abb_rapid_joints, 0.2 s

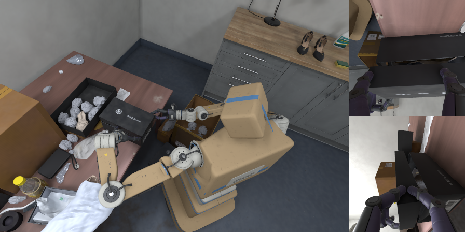R joints 70 -8 -94 77 6 -22 -114, 435 269 146, 41 90 -16, -7 -15 -99, 2, tips 0 -10 146, 0 9 146. L joints 106 103 -89 116 -64 21 -26, 357 446 139, 47 -44 -77, 71 70 3, 126, tips 0 74 146, 0 -75 146. Torso joints 295. Camera -174 505 1082, 49 -32 -81, -38 -92 13
T_ROB_R: MoveAbsJ [69.9,-8.4,-94.1,77.2,6.3,-21.8,-114.0], vmax, fine, tool0;
T_ROB_R: g_MoveTo 2.1;
T_ROB_R: Set_thumb [0.0,-9.8,145.5];
T_ROB_R: Set_index [0.0,8.9,146.2];
T_ROB_L: MoveAbsJ [106.5,102.9,-88.8,116.1,-64.1,21.0,-25.5], vmax, fine, tool0;
T_ROB_L: g_MoveTo 126.1;
T_ROB_L: Set_thumb [0.0,74.1,146.3];
T_ROB_L: Set_index [0.0,-75.0,145.9];
Set_torso [295.0];

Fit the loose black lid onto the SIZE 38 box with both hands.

T_ROB_R: MoveAbsJ [69.9,-9.4,-94.2,76.6,5.7,-21.1,-113.9], vmax, fine, tool0;
T_ROB_R: g_MoveTo 10.9;
T_ROB_R: Set_thumb [0.0,-14.8,147.6];
T_ROB_R: Set_index [0.0,12.5,148.0];
T_ROB_L: MoveAbsJ [106.5,102.6,-89.2,116.7,-63.0,20.6,-24.4], vmax, fine, tool0;
T_ROB_L: g_MoveTo 117.5;
T_ROB_L: Set_thumb [0.0,70.6,147.6];
T_ROB_L: Set_index [0.0,-74.0,146.0];
